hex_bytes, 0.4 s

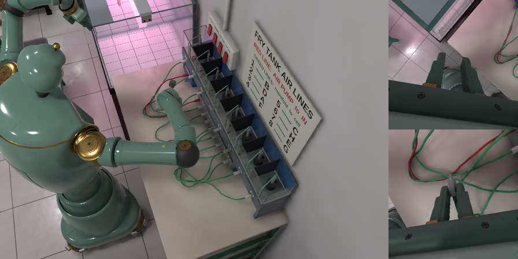R -95 1215 867, -4 89 45, 100 1 6, 12. L -448 968 1122, 23 94 27, 76 0 -65, 26. Base. Camera 1351, 1 85 53, 100 -2 0

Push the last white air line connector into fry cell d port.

7AFA027514F5862DD7FFF800800800800800800C28800800800
